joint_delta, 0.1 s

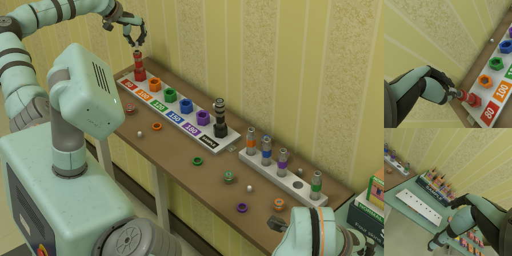R joints 129 134 -83 118 139 -107 47, 317 -470 329, 0 0 -100, 100 0 0, 81, tips 13 -10 103, 18 89 104, 3 90 105. L joints 47 104 -46 83 130 -55 -1, 501 553 146, 0 0 -100, -99 12 0, 6, tips 13 -31 104, 20 -50 105, 5 -48 105. Torso joints 224. Base. Camera -212 -875 1237, 39 63 -67, 82 -57 -5

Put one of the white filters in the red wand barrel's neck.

L498498499500494506499494t500497499i500502500m500501500 B500500500
